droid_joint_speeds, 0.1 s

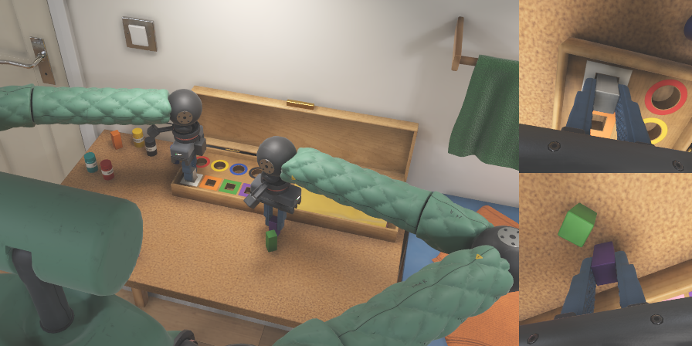R joints 87 46 -91 119 -94 88 -95, 661 -137 843, 0 0 -100, 20 98 0, 21. L joints 94 39 -99 105 91 -83 -25, 765 123 849, 0 0 -100, 100 0 0, 21. Torso joints 547. Base. Camera -289 -382 1882, 71 21 -67, 29 -96 0

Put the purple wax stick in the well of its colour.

[0.00, 0.00, 0.00, 0.00, 0.00, 0.00, 0.00, 0.84, 0.00, 0.01, 0.00, 0.00, 0.01, 0.00, -0.01, 0.71, 0.000, 0.000, 0.000, 0.00]
